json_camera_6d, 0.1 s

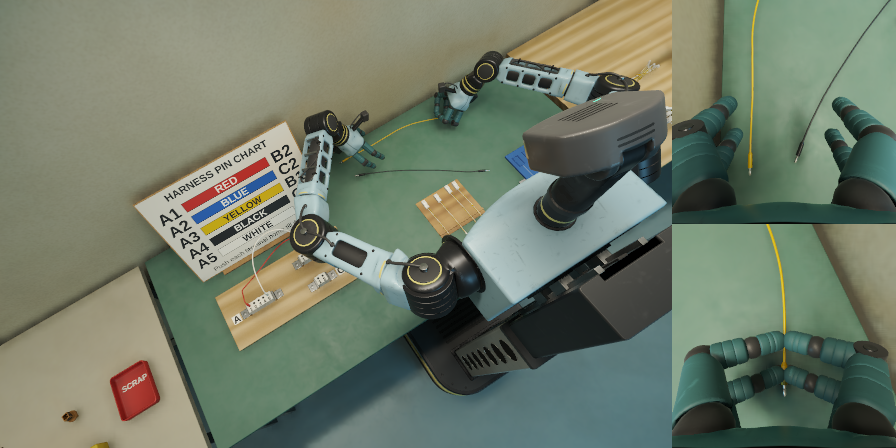R 329 -343 1248, -42 41 81, -12 -91 40, 0, tips 19 -6 109, 19 7 109, -19 7 109, -19 -7 109. L 92 -224 1157, 58 11 81, 49 74 -45, 90, tips 19 54 131, 19 -53 131, -19 -53 131, -19 53 132. Base. Camera 1056, -12 -39 -92
{"right": {"position": [0.329, -0.343, 1.248], "rotation": [-0.898, -0.070, -0.435, -0.122, -0.909, 0.399], "gripper": 0.000, "thumb": [0.019, -0.006, 0.109], "index": [0.019, 0.007, 0.109], "middle": [-0.019, 0.007, 0.109], "ring": [-0.019, -0.007, 0.109]}, "left": {"position": [0.092, -0.224, 1.157], "rotation": [0.645, -0.662, -0.381, 0.493, 0.742, -0.455], "gripper": 0.090, "thumb": [0.019, 0.054, 0.131], "index": [0.019, -0.053, 0.131], "middle": [-0.019, -0.053, 0.131], "ring": [-0.019, 0.053, 0.132]}, "base": [0.000, 0.000, 0.000]}

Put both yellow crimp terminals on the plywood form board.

{"right": {"position": [0.337, -0.352, 1.236], "rotation": [-0.898, -0.070, -0.435, -0.122, -0.909, 0.399], "gripper": 0.000, "thumb": [0.019, -0.003, 0.108], "index": [0.019, 0.004, 0.108], "middle": [-0.019, 0.005, 0.108], "ring": [-0.019, -0.005, 0.108]}, "left": {"position": [0.091, -0.225, 1.157], "rotation": [0.645, -0.662, -0.381, 0.493, 0.742, -0.454], "gripper": 0.100, "thumb": [0.019, 0.058, 0.131], "index": [0.019, -0.058, 0.131], "middle": [-0.019, -0.058, 0.131], "ring": [-0.019, 0.058, 0.132]}, "base": [0.000, 0.000, 0.000]}
